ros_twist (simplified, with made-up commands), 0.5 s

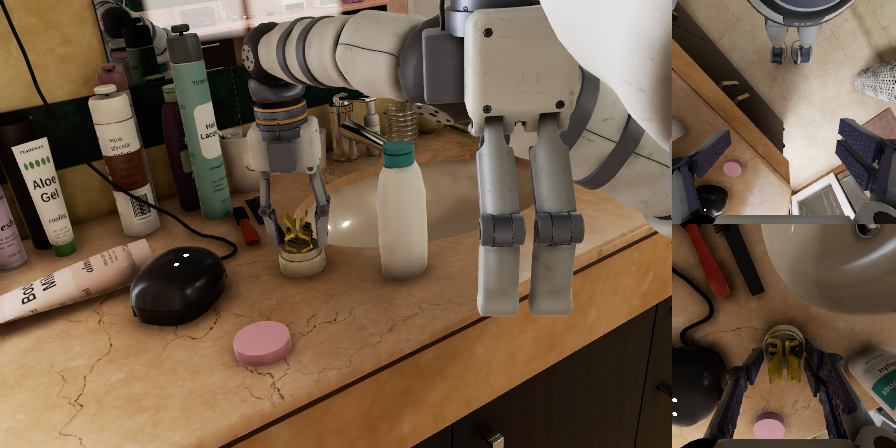R 496 -399 907, 0 0 -100, -100 -8 0, 52. L 278 -45 1060, 0 0 -100, 0 100 0, 120. Camera 325 285 1241, 15 -89 -43, -99 -12 -10

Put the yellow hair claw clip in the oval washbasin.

right_twist: {linear: {x: -0.001, y: -0.001, z: 0.004}, angular: {x: 0.00, y: 0.00, z: 0.00}}
right_gripper: {position: 0.033}
left_twist: {linear: {x: 0.000, y: 0.000, z: 0.000}, angular: {x: 0.00, y: 0.00, z: 0.00}}
left_gripper: {position: 0.120}
